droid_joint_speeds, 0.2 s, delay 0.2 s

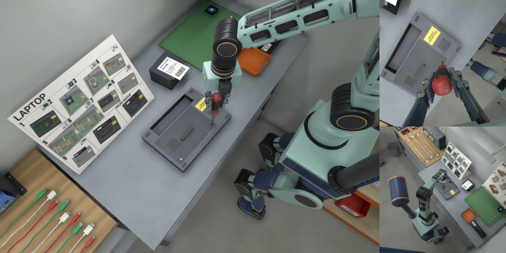R joints -19 6 9 117 -1 57 71, 370 178 193, 0 0 -100, -66 -75 0, 31. Torso joints 356. Base. Camera 179 574 884, 27 -36 -89, -79 -61 0

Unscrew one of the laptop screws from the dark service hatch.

[0.15, -0.01, 0.13, 0.01, -0.01, -0.01, -2.18, 1.00, 0.000, 0.000, 0.000, 0.00]
